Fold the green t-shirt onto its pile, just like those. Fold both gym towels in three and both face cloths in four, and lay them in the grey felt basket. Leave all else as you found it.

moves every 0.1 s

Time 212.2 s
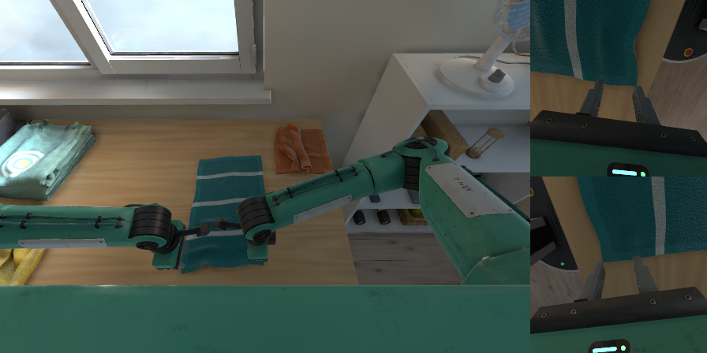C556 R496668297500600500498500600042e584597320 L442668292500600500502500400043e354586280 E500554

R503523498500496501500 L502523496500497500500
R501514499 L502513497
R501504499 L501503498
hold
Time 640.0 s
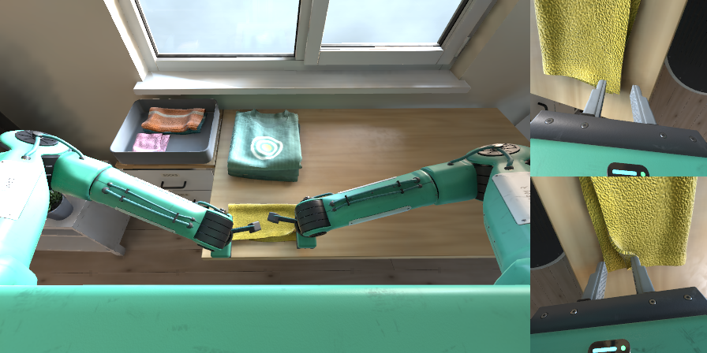C556 R528676312500598519500481598036e615590309 L471675308500597524499524403036e389585315 E500554

R500501473486500500500e499498501 L500502487488500500500
R500500477488502500500 L500501484488500500500
R500498485491505500503 L500500484488500500500e498494502
R500492494495510500500 L498498490491500500500e498494501
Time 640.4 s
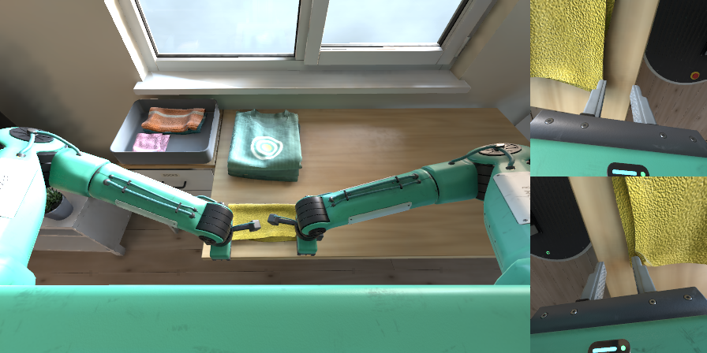C556 R528676303500600500506500600039e615590309 L471676301500600504500504400036e388583315 E500554

R500486501499514500500 L497494496495500500500e496493500
R499482505500515500500 L494487499497500500500e492488499
R499481506500515500500 L490480501
R499484506500515500500 L487477502
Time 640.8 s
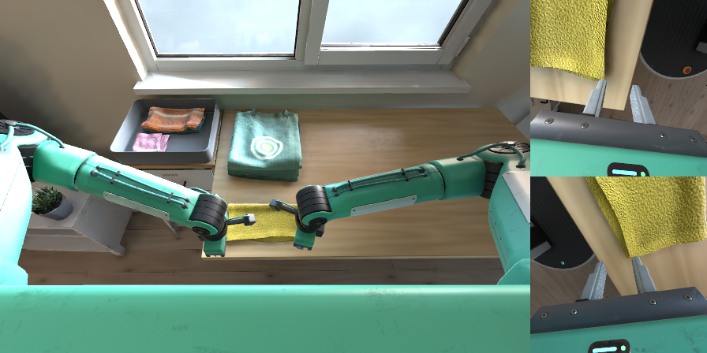C556 R528668305500600500529500596039e617588308 L468669301500600500500500400036e385578314 E500554

R499487506500515500503 L487476502
R499490506501515500500 L488478503
R499492505501515500500 L489480503
R499493505500515500500 L489482503
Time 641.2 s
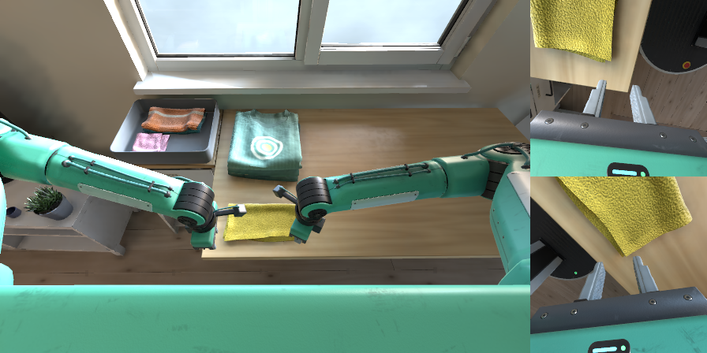C556 R527664308500600500550500586042e618588308 L462660303500600500500500400036e378571311 E500554

R499493506500515500500 L489482504
R499493506500515500500 L489481504
R500494506500515500500 L489482504e489484492
R500494506500515500500 L489482505e489483492
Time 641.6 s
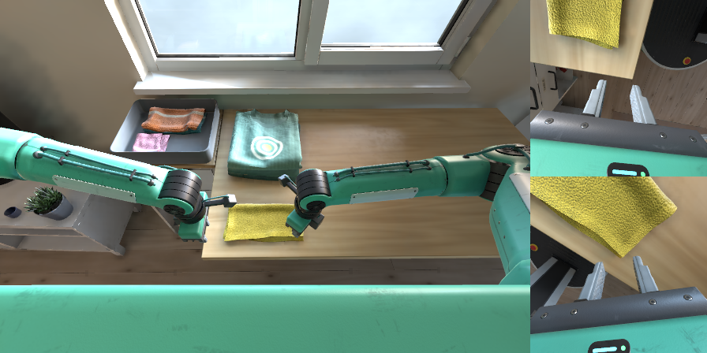C556 R527661311500600500569500572042e618589307 L457652306500600500500500400036e372564307 E500554

R499494506500515500500 L489482505
R499494507500514500500e499498502 L488482505
R499494507500514500500 L488482506
R499495507501515500500 L488483506
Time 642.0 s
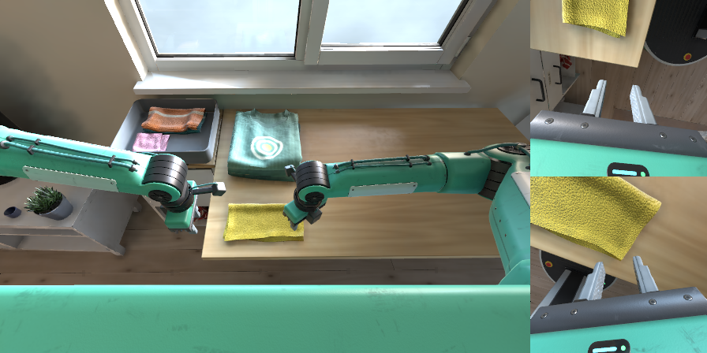C556 R527659314500600499582500557042e618588308 L453645308500600500500500400036e366558302 E500554

R499496506501515500500 L488483506
R499495507500515500500 L489482507
R500496507500515500500 L489483507
R500497507500514500500 L488484507
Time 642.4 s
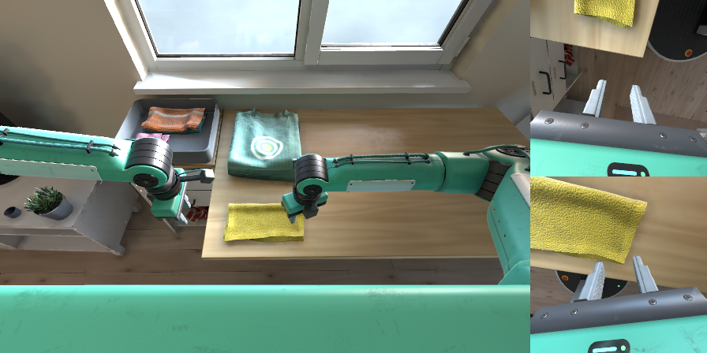C556 R526657318501600500594500533042e617590307 L447637312500600500500500400036e361553296 E500554

R499497507500514500503 L488485507
R499497507500513500500 L490486507
R500498506500511500500 L491487507
R500499505500510500500 L492488506
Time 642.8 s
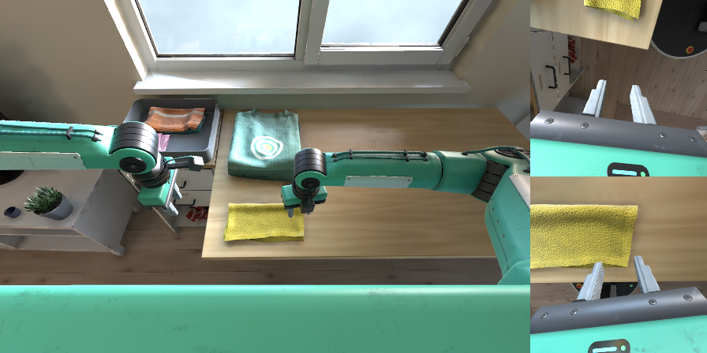C556 R526657322501600499599499515045e617591307 L442631316500600500500500400036e357551291 E500554

R500499504501509500500 L493490505e496493494
R500499504501508500500e499498501 L494492504e499493495
R500499503500506500500 L495493503
R500499502500505500500 L496494502
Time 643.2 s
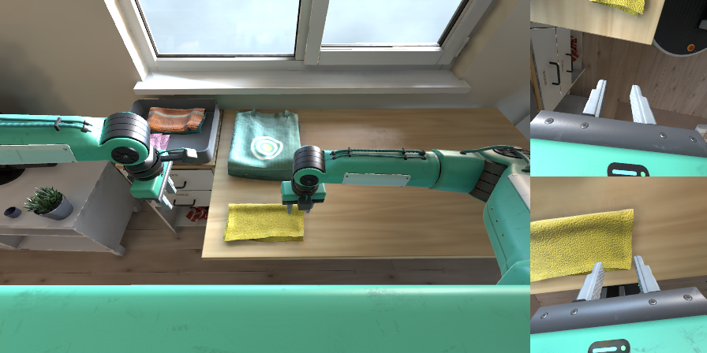C556 R526657323501600500600499505045e616591308 L440628318500600500500500400036e355548288 E500554

R500499501500504500500 L497495502
L498496501
R501499500500501500500 L499498500
hold
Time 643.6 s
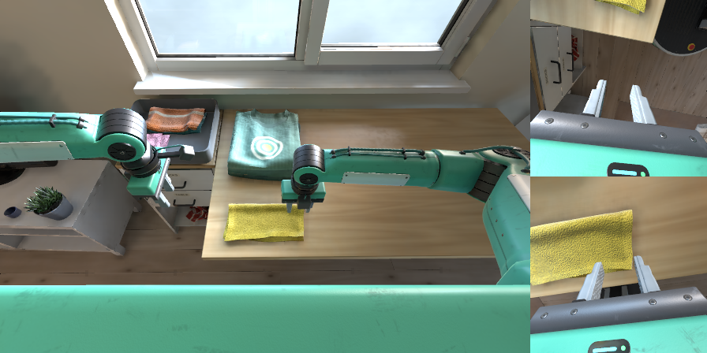C556 R526657324501600499600499500045e616591308 L439627319500600500500500400036e354548287 E500554

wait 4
L501499499
hold
hold
R501505499
R501512499501501501500
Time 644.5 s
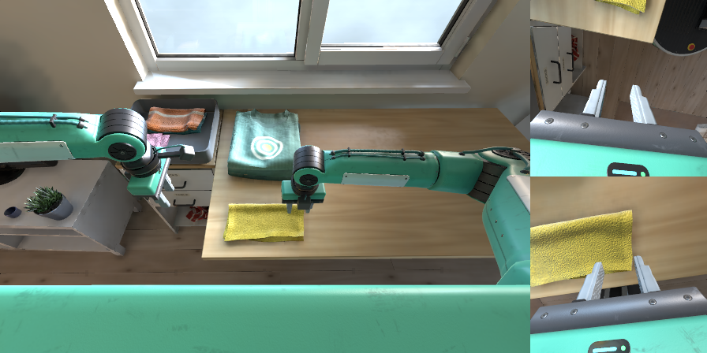C556 R526658324501600500600499500045e616591308 L439627319500600500500500400036e354548287 E500554

R501520499
R500525499
R500526499
R500525500
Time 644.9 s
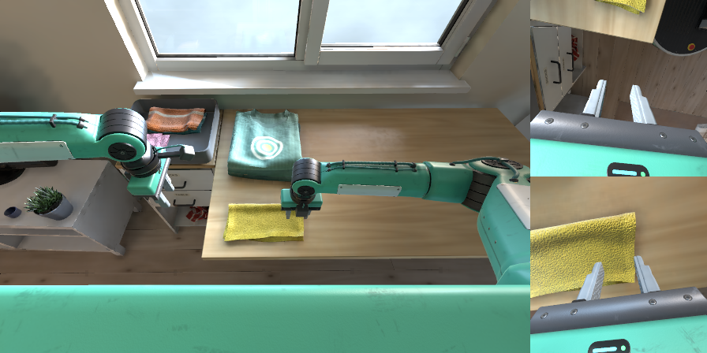C556 R526669324500600500600500500045e616597305 L439627319500600500500500400036e354548287 E500554

R500521499
R500515499
R500507499
hold
